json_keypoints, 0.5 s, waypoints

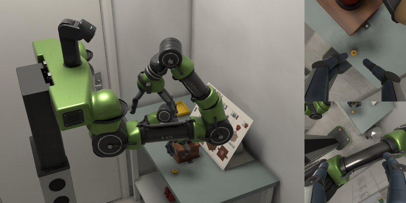R 245 -232 1385, 6 1 -100, 84 -54 4, 126, tips 0 -75 146, 12 74 147, -12 74 147. L 468 42 900, -2 5 -100, 66 -75 -5, 35, tips 0 27 145, 12 -25 147, -12 -25 146. Base. Camera -143 -1225 2103, 30 79 -54, 92 -38 -4
{"right": {"points": [238.2, -234.0, 1504.4, 183.4, -192.8, 1381.7, 306.2, -271.8, 1387.4], "thumb": [0.0, -74.9, 145.6], "index": [11.5, 73.6, 146.7], "middle": [-11.5, 73.6, 146.7]}, "left": {"points": [470.3, 36.6, 1020.2, 486.1, 21.7, 899.1, 449.9, 62.8, 901.7], "thumb": [0.0, 26.9, 145.3], "index": [11.5, -25.1, 146.8], "middle": [-11.5, -24.8, 146.2]}, "base": [0.0, 0.0, 0.000]}

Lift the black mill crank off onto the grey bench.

{"right": {"points": [238.4, -234.0, 1504.3, 183.6, -192.8, 1381.6, 306.4, -271.8, 1387.3]}, "left": {"points": [544.0, 50.3, 1126.4, 561.8, 41.2, 1004.9, 520.1, 76.4, 1008.5], "thumb": [0.0, 26.6, 145.2], "index": [11.5, -25.3, 146.7], "middle": [-11.5, -24.4, 146.2]}, "base": [0.0, 0.1, 0.000]}
